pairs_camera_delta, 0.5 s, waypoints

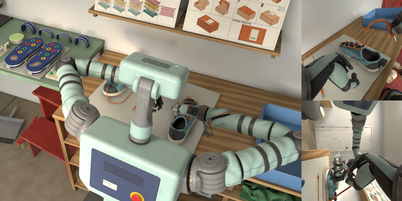R 107 37 1267, -43 -6 90, -85 -31 -42, 0, tips 14 32 90, 16 46 92, 6 37 52. L 27 50 1362, 12 95 28, -64 29 -71, 5, tips 15 -26 90, 15 -52 91, 5 -36 62. Base. Camera 1123, 5 -72 -70

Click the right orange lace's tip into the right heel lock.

R: position x=+4 y=+36 z=+10 rotation rx=+20.3 ry=-2.2 rz=-16.1 thumb thumb_x=+3 thumb_y=+15 thumb_z=-9 index index_x=+3 index_y=-15 index_z=-11 middle middle_x=+0 middle_y=+0 middle_z=+0 | L: position x=-1 y=+3 z=-2 rotation rx=-0.1 ry=+0.0 rz=+0.0 thumb thumb_x=+0 thumb_y=+0 thumb_z=+0 index index_x=+0 index_y=+0 index_z=+0 middle middle_x=+0 middle_y=+0 middle_z=+0 | base forward=+0 left=+0 turn_left=+0.0
